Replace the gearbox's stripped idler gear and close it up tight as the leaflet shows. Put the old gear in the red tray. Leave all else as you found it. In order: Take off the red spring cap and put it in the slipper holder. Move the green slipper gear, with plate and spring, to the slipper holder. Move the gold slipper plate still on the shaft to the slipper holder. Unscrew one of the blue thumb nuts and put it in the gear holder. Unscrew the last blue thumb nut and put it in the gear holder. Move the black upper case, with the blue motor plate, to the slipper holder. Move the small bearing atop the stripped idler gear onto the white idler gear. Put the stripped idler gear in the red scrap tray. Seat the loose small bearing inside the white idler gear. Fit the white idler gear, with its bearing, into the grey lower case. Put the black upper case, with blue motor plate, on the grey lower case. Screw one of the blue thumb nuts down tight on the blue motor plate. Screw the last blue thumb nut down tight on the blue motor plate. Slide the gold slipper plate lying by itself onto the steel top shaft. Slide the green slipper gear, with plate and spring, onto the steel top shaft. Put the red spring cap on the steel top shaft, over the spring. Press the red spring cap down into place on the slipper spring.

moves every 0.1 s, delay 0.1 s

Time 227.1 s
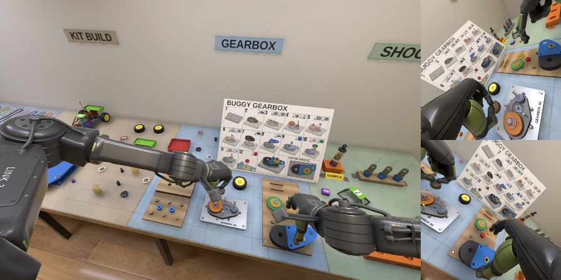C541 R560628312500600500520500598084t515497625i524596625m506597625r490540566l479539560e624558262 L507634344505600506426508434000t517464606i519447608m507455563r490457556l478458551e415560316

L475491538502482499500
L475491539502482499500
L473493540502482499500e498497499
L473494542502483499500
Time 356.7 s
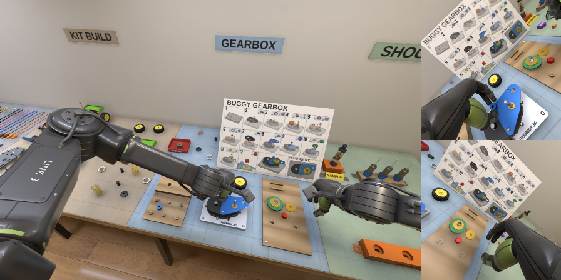C541 R580628324501600500521500598029t515525624i524569626m506569625r490540566l479539559e630556251 L513641340500600499468499405018t515469623i524436625m506436625r490457556l478458551e434560322

L499500501500444500500r500501505l501501504
L498500500499444500500t500502500r500501503l501501506
L498500500499444501500r500502504
L498500499499444501500t500501500l500501504e540509494
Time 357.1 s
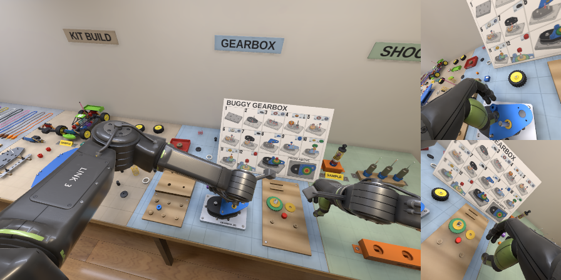C541 R580628324501600500521500598029t515525624i524569626m506569625r490540566l479539559e629556251 L512641340501600500547499412023t515472624i524434626m506434625r490459561l478460556e451568323

L498501499499444501500r500500502e540492495
L498499500500445501500r500499502e537486495
L499498500500445500500
L499497500500445499500
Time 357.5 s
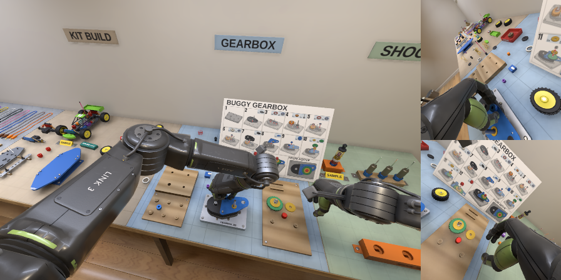C541 R580628324501600500521500598029t515525624i524569626m506569625r490540566l479539559e629556251 L512641340500600500597500475024t515472624i524434626m506434625r490460565l478461560e467567320

L498499500499445499500e511521492
L498499500499445500500
L497500499499444500500
L498499499500445500500e494505502
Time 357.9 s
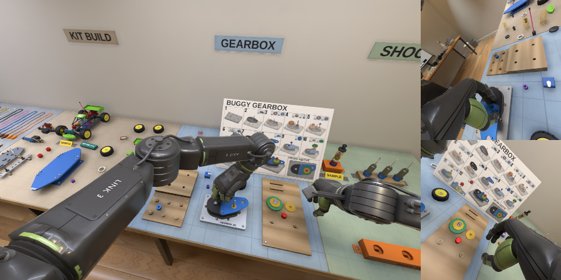C541 R580628324501600500521500598029t515525624i524569626m506569625r490540566l479539559e629556251 L512641340500600500584500554024t515472624i524434626m506434625r490460566l478461560e472574318

L498499499500445500500
L498498500500447500500
L498499499500456499500
L498498499500468499500e473502505
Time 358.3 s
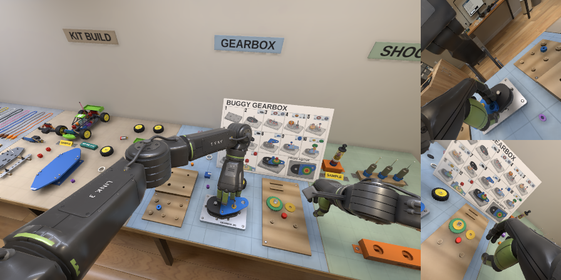C541 R580628324501600500521500598029t515525624i524569626m506569625r490540566l479539559e629556251 L512641340500600500519500598024t515472624i524434626m506434625r490460566l478461560e464577319

L499498498500483500500
hold
hold
hold
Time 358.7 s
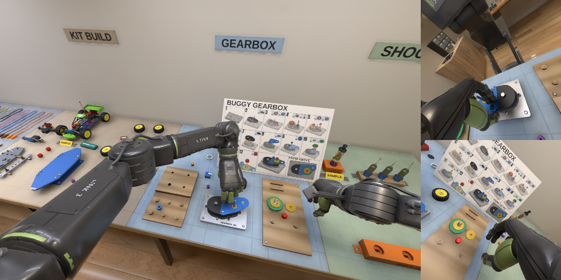C541 R580628324501600500521500598029t515525624i524569626m506569625r490540566l479539559e629556251 L512640339499600500489500599024t515472624i524434626m506434625r490460566l478461560e456578320

L498500500t500496500i500506500m500505500
L497501500500501499500
L498500500500502499500t500496501m500505500
L499499500501504499500t500496501m500501500
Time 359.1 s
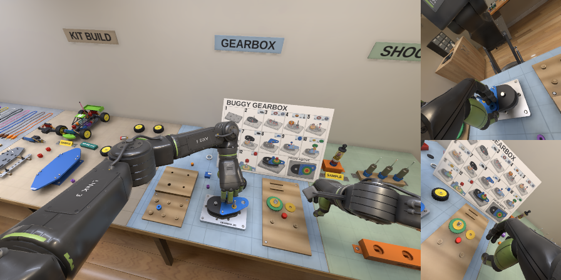C541 R580628324501600500521500598029t515525624i524569626m506569625r490540566l479539559e629556251 L512641340500600500490500599017t515470624i524438626m506437626r490460566l478461560e456578320

L499499500501512500500t500498499i500503499m500502499
L499499500501523500500t500498499i500502499m500503499
L499499500501538500500
L498500500501550501500m500504500
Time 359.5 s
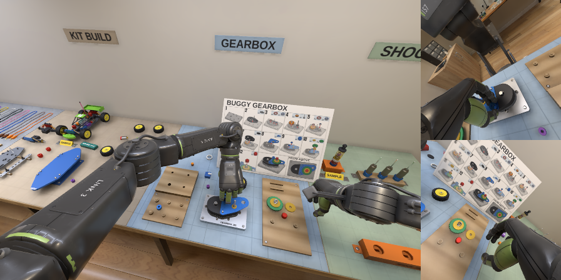C541 R580628324501600500521500598029t515525624i524569626m506569625r490540566l479539559e629556251 L512641340501600500508500600012t515466624i524440625m506438625r490460566l478461560e461577320

L498499500501555501500
L498499500501555501500t500496499i499502499m500503498
L497500500501555500500t501490497i499505499m500505497r500500498l501499498
L497500500501556500500t502485495i499507498m500507496r500500497
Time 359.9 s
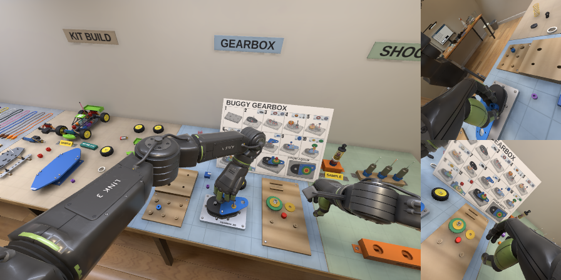C541 R580628324500600500521500598029t515525624i524569626m506569625r490540566l479539559e629556251 L512641340501600500581499558011t515466624i524441625m506440625r490460566l478461560e471572318

L498500500501556501500t502484495r500500497l501499497
L498500500501555501500r500500497
L497499500501555500500m500506498r500500497l500500498
L497499499500555500500t501486495m500505498r500500497l500500498
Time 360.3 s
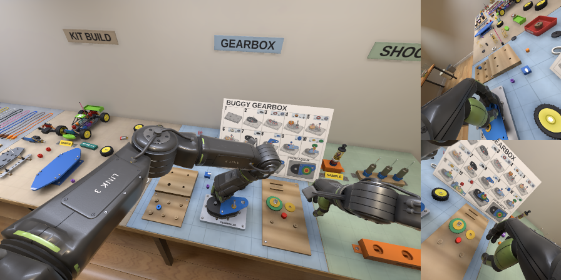C541 R580628324501600500521500598029t515525624i524569626m506569625r490540566l479539559e629556251 L512641340500600500599500490008t515465624i524443624m506441624r490460562l479460557e469567320

L497499499500555500500t501487496i499503499m500504499r500500497l500500498
L498499499501555500500t500489496i499502499m500502499r500499497l500499498
L498499499501556499500t500491498i499501500m500501500l500499498e466487505
L498498499500555499500t499492498r500499498l500499498e458492504
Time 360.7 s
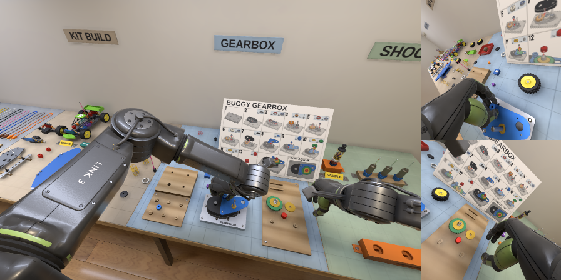C541 R580628324500600500521500598029t515525624i524569626m506569625r490540566l479539559e629556251 L512641340499600500552500415009t516466624i523443625m506441625r490459558l478459553e455558324

L498498499500555499500t499491497r500499498l500499498
L498499498501555499500t499493498m500501500
L498498498501556499500t498495498i500501499m501500500r500499500
L498498497500553499500t498496499m501499500r500500502l501501501e459493494
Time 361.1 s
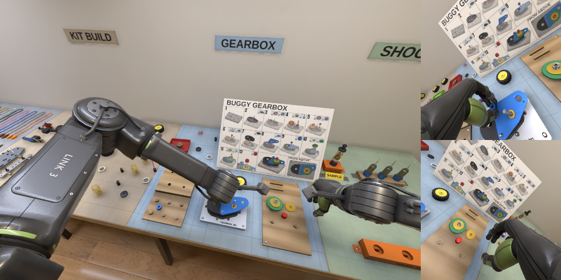C541 R580628324501600500521500598029t515525624i524569626m506569625r490540566l479539559e629556251 L513641340499600500483500401010t516466624i523442625m506441625r490458556l478458551e442554324

Re500500500 L498498498500544498500t498497499i500501500r500500503l501501502e464502494
L498498498500532498500t498494498m500501499l501501502e474506495
L499497498500518498500t499490497i499505498m500505498
L499500498i499506498r499499498l500500499
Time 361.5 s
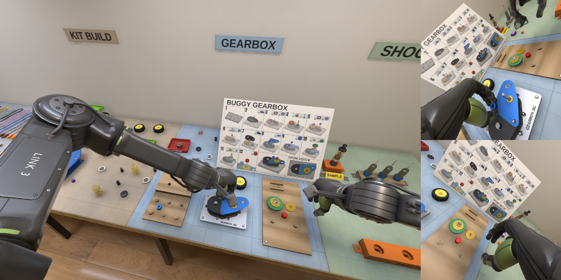C541 R580628324501600500521500598029t515525624i524569626m506569625r490540566l479539559e630556251 L512641340498600501427499431011t515466624i524440626m507439626r490458559l479459553e429553321

Lt500492498i499505498m500504499
Lt500493498l500499498
Lr500499498
Li499504499
